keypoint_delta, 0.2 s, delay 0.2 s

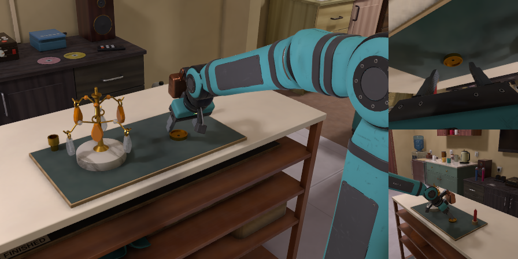R -17 552 1075, -26 82 52, -89 0 -46, 73. Camera 615, 1 47 88, 100 -3 0

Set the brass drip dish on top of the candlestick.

R495514508499499499500499498
